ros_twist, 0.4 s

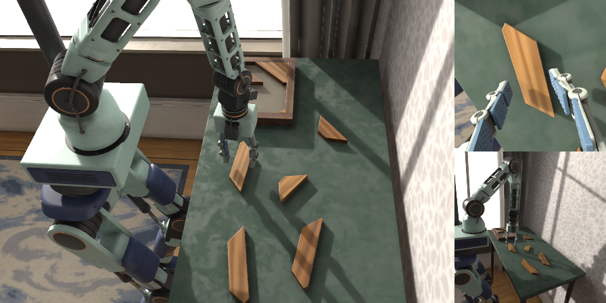R 333 105 51, -1 0 -100, 99 -14 -1, 60. Base. Camera 476 -649 1000, -14 62 -77, 99 12 -8

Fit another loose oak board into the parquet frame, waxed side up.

twist: {linear: {x: 0.003, y: 0.011, z: -0.017}, angular: {x: 0.00, y: 0.00, z: 0.00}}
gripper: {position: 0.060}
cmd_vel: {linear: {x: 0.000, y: 0.000}, angular: {z: 0.000}}
